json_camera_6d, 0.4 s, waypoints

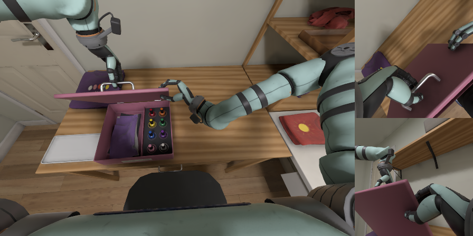R -53 -93 423, -94 4 33, -7 -100 -6, 15, tips 13 26 104, 18 53 105, 3 53 105. L -196 -108 383, 5 95 32, 8 32 -95, 13, tips 13 -26 104, 18 -51 105, 4 -52 105. Base. Head -3 52. Camera 590, 1 -52 -85
{"right": {"position": [-0.053, -0.093, 0.423], "rotation": [-0.326, 0.078, -0.942, -0.067, -0.996, -0.060], "gripper": 0.015, "thumb": [0.013, 0.026, 0.104], "index": [0.018, 0.053, 0.105], "middle": [0.003, 0.053, 0.105]}, "left": {"position": [-0.196, -0.108, 0.383], "rotation": [0.996, -0.072, 0.057, 0.077, 0.316, -0.945], "gripper": 0.013, "thumb": [0.013, -0.026, 0.104], "index": [0.018, -0.051, 0.105], "middle": [0.004, -0.052, 0.105]}, "base": [0.000, 0.000, 0.000], "head": [-0.054, 0.908]}

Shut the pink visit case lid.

{"right": {"position": [-0.054, -0.093, 0.423], "rotation": [-0.326, 0.078, -0.942, -0.067, -0.996, -0.060], "gripper": 0.013, "thumb": [0.013, 0.028, 0.104], "index": [0.018, 0.054, 0.106], "middle": [0.003, 0.053, 0.106]}, "left": {"position": [-0.196, -0.108, 0.383], "rotation": [0.996, -0.072, 0.057, 0.077, 0.316, -0.946], "gripper": 0.000, "thumb": [0.013, -0.032, 0.104], "index": [0.018, -0.042, 0.106], "middle": [0.004, -0.045, 0.105]}, "base": [0.000, -0.001, 0.000], "head": [-0.056, 0.907]}
